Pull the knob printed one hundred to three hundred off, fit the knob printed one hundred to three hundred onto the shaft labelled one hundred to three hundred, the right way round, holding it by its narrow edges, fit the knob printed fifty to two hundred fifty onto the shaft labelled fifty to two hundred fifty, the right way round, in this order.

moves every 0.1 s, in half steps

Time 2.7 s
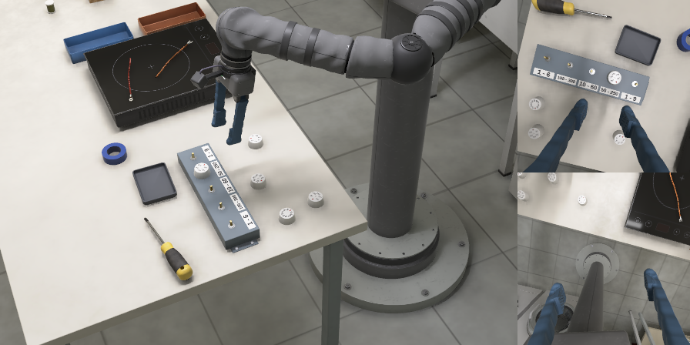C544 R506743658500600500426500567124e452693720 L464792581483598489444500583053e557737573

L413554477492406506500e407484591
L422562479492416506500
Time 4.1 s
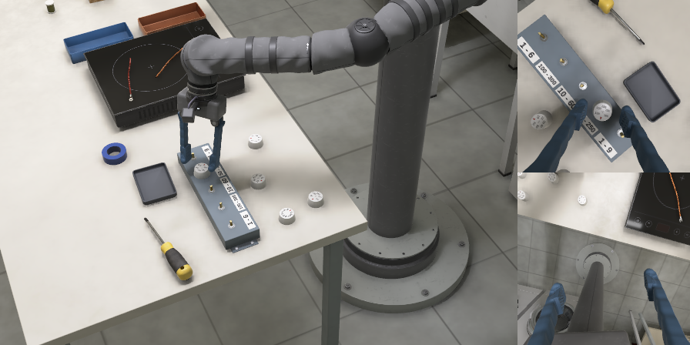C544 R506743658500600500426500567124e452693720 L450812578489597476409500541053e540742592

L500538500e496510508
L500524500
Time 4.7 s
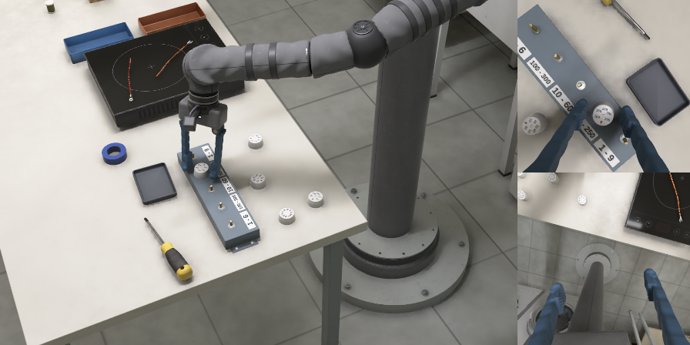C544 R506743658500600500426500567124e452693720 L450817578489597476409500541053e540743592

hold
L500500500500500500460
L500500500500500500460
L500500500500500500460
hold
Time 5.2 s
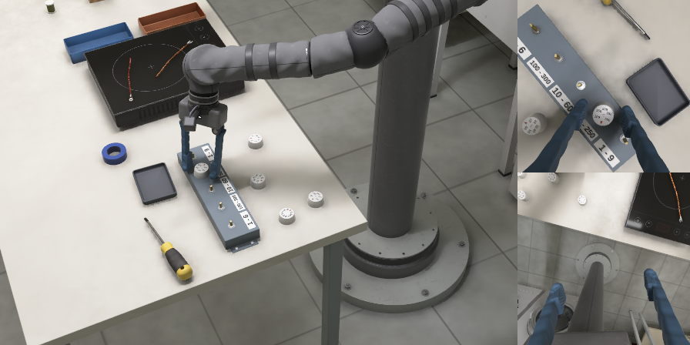C544 R506743658500600500426500567124e452693720 L450817578489597476409500541049e540743592

hold
L500500500500500500461
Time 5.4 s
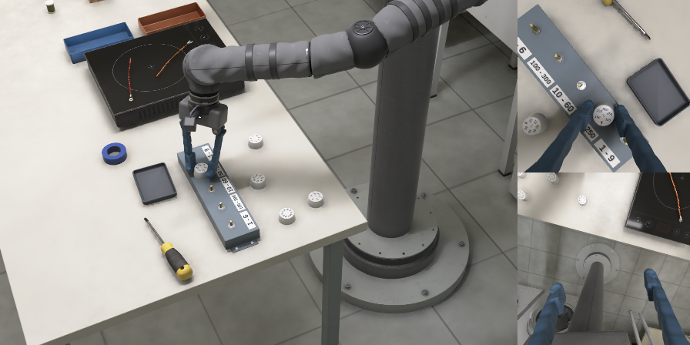C544 R506743658500600500426500567124e452693720 L450817578489597476409500541033e540743592

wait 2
L498494501
L498488501
L498478501
L498468501
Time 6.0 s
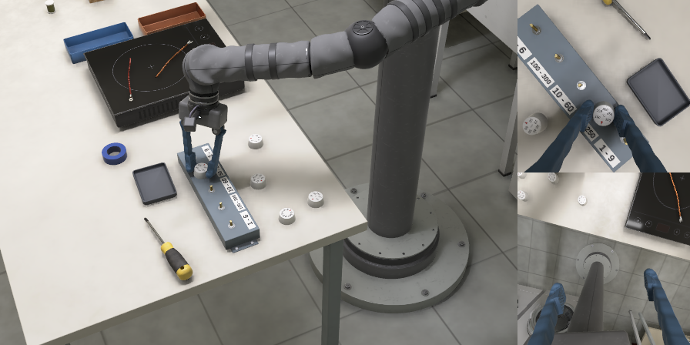C544 R506744658500600500426500567124e452693720 L450817578489597476409500541033e540743592

L498458501
L498456501
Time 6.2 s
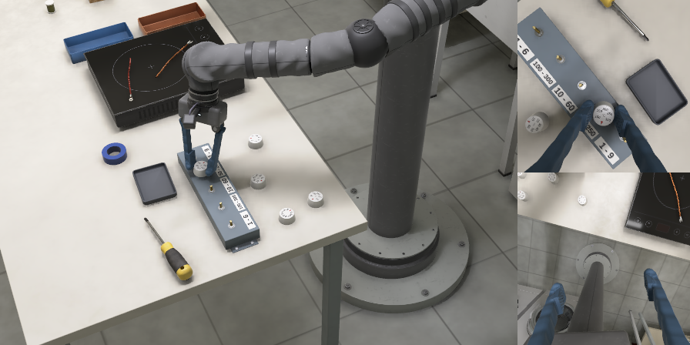C544 R506743658500600500426500567124e452693720 L450814578489597476409500541033e540742592

L500470500
L502488499
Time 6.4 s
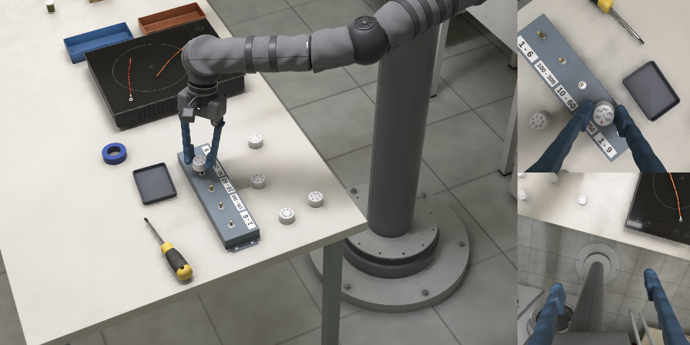C544 R506743658500600500426500567124e452693720 L450811578489597476409500541033e540740591

hold
hold
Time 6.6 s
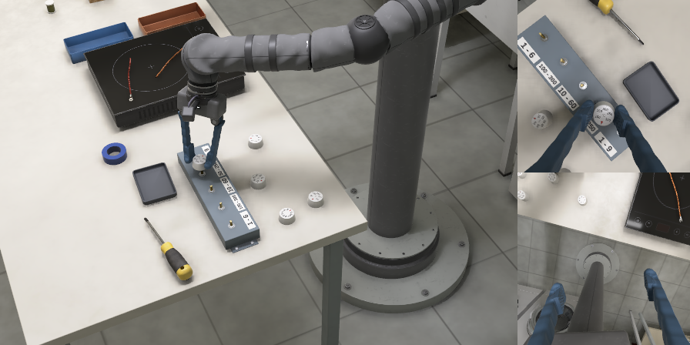C544 R506743658500600500426500567124e452693720 L450810578489597476409500541033e540739591

hold
L502500496500508500500
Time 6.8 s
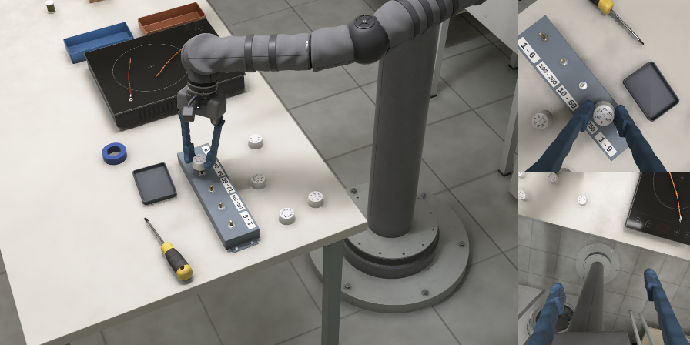C544 R506743658500600500426500567124e452693720 L450810578489597476409500541033e540739591

L504500489500518500500
L509500477500536500500
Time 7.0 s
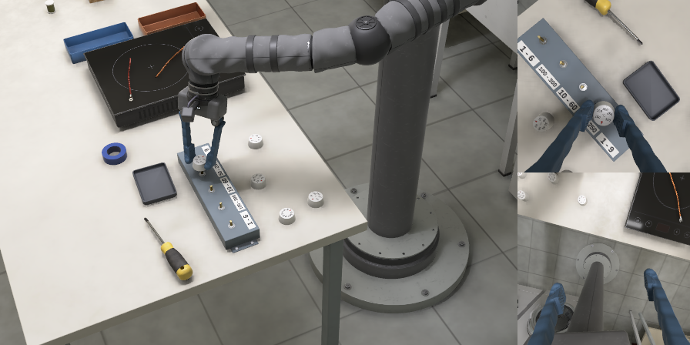C544 R506743658500600500426500567124e452693720 L450810577488597477411500546033e541739590

L514498467500554500500
L520498455500572500500
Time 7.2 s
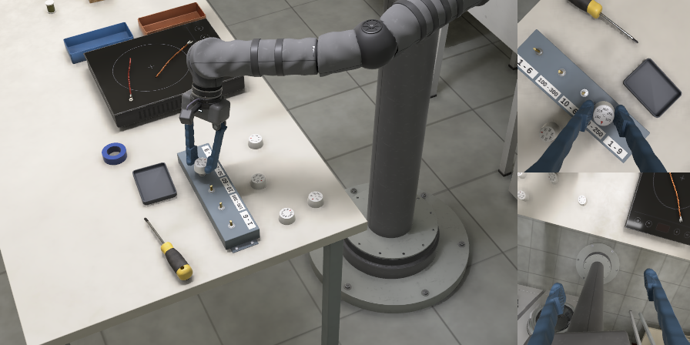C544 R506743658500600500426500567124e452693720 L451810575485596479419500558033e544739587

L522498448501584502500
L525498445503590500500
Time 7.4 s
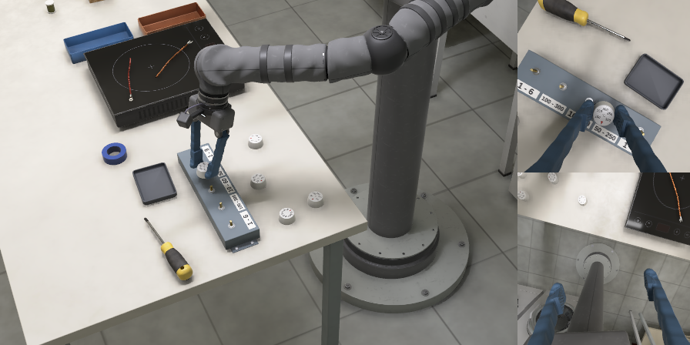C544 R506743658500600500426500567124e452693720 L453810570480597483434500575033e548739582

L526498444503592500500
L526496444501594502500
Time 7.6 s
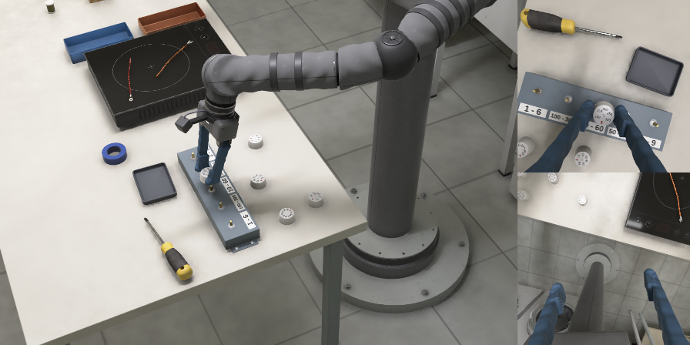C544 R506743658500600500426500567124e452693720 L455810566477597489455500589033e552739577

L525496443501594502500
L525496443501594502500
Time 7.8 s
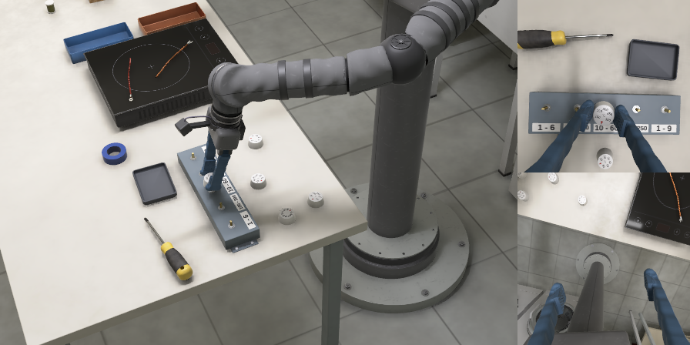C544 R506743658500600500426500567124e452693720 L457809562475597495478499598033e556739574

L525498443501592502500
L524500448501586502500
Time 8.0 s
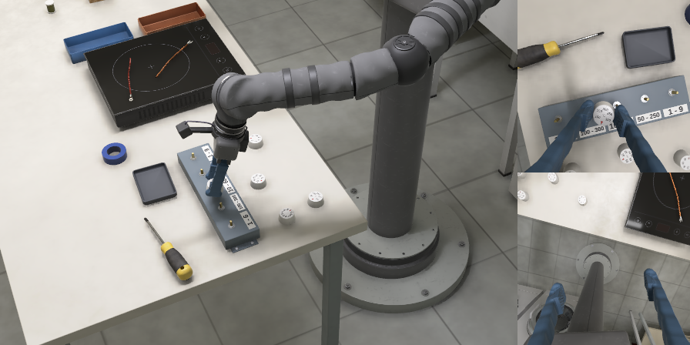C544 R506743658500600500426500567124e452693720 L459809557474597502503499600033e557739572

L522504455501576502500
L516512469500554500500
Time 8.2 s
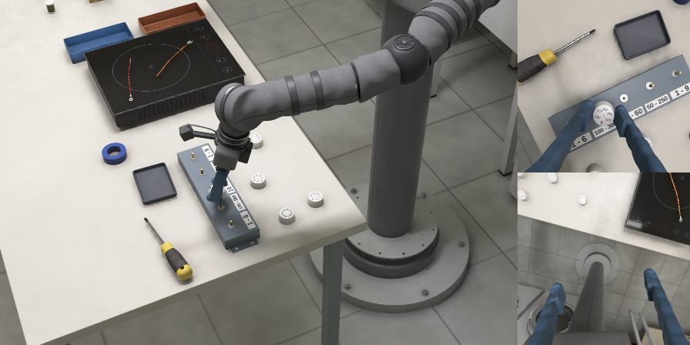C544 R506743658500600500426500567124e452693720 L461810554475596508523498597033e557739573

L509520482498532501500
L504520492
